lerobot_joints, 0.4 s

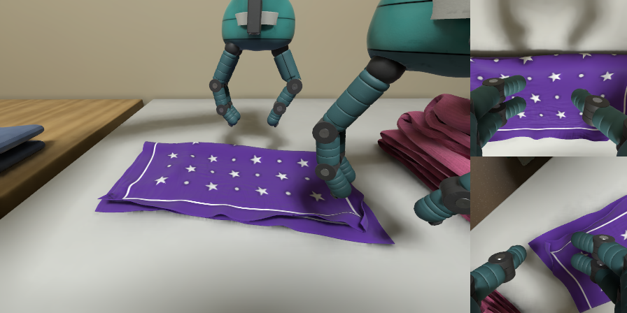R joints 86 57 -60 141 84 -97 46, 312 -120 75, 2 0 -100, 57 82 1, 42, tips 0 -30 145, 12 29 146, -12 29 147. L joints 102 29 -68 84 -92 95 -26, 478 -27 77, -8 1 -100, -20 -98 1, 42, tips 0 30 145, 12 -29 147, -12 -29 146. Torso joints 423. Base. Head 0 31. Camera 191 0 178, 85 0 -52, 0 -100 0
{"right_j1.pos": 86.2, "right_j2.pos": 56.6, "right_j3.pos": -60.4, "right_j4.pos": 140.8, "right_j5.pos": 83.7, "right_j6.pos": -97.4, "right_j7.pos": 46.2, "right_grip.pos": 33, "right_thumb_x.pos": 0.0, "right_thumb_y.pos": -29.8, "right_thumb_z.pos": 145.3, "right_index_x.pos": 11.5, "right_index_y.pos": 29.1, "right_index_z.pos": 146.4, "right_middle_x.pos": -11.5, "right_middle_y.pos": 29.0, "right_middle_z.pos": 146.5, "left_j1.pos": 101.8, "left_j2.pos": 29.3, "left_j3.pos": -67.8, "left_j4.pos": 84.1, "left_j5.pos": -92.3, "left_j6.pos": 95.2, "left_j7.pos": -25.7, "left_grip.pos": 34, "left_thumb_x.pos": 0.0, "left_thumb_y.pos": 30.3, "left_thumb_z.pos": 145.4, "left_index_x.pos": 11.5, "left_index_y.pos": -29.1, "left_index_z.pos": 146.5, "left_middle_x.pos": -11.5, "left_middle_y.pos": -29.3, "left_middle_z.pos": 146.4, "t1.pos": 423.2, "forward.pos": 0.0, "left.pos": 0.0, "turn_left.pos": 0.0, "pan.pos": 0.1, "tilt.pos": 31.4}

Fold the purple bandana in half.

{"right_j1.pos": 85.7, "right_j2.pos": 58.8, "right_j3.pos": -61.0, "right_j4.pos": 141.4, "right_j5.pos": 80.2, "right_j6.pos": -96.0, "right_j7.pos": 30.8, "right_grip.pos": 33, "right_thumb_x.pos": 0.0, "right_thumb_y.pos": -30.1, "right_thumb_z.pos": 145.4, "right_index_x.pos": 11.5, "right_index_y.pos": 28.6, "right_index_z.pos": 146.8, "right_middle_x.pos": -11.5, "right_middle_y.pos": 28.9, "right_middle_z.pos": 146.7, "left_j1.pos": 105.1, "left_j2.pos": 19.5, "left_j3.pos": -69.0, "left_j4.pos": 72.9, "left_j5.pos": -92.1, "left_j6.pos": 95.9, "left_j7.pos": -23.8, "left_grip.pos": 34, "left_thumb_x.pos": 0.0, "left_thumb_y.pos": 30.4, "left_thumb_z.pos": 145.4, "left_index_x.pos": 11.5, "left_index_y.pos": -29.6, "left_index_z.pos": 146.5, "left_middle_x.pos": -11.5, "left_middle_y.pos": -29.4, "left_middle_z.pos": 146.4, "t1.pos": 423.2, "forward.pos": 0.1, "left.pos": -0.2, "turn_left.pos": 0.0, "pan.pos": 0.1, "tilt.pos": 31.4}
